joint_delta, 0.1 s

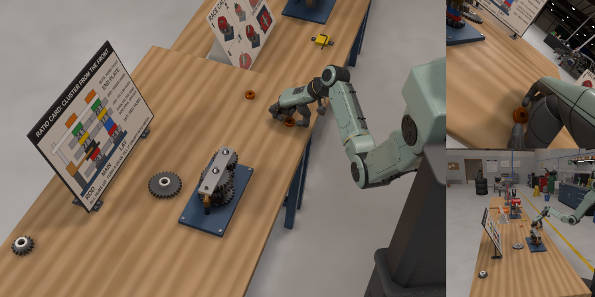R joints -5 22 82 30 -83 -55, 647 160 2, 0 0 -100, 48 88 0, 27, tips 22 25 128, 22 88 130, 8 53 89, -13 48 80. Torso joints 655. Base. Camera -743 547 1464, 66 -8 -75, -11 -99 0

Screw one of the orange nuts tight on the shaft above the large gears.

R500498499499506499499t500500500i500500500m500500499r500500500 B500500500
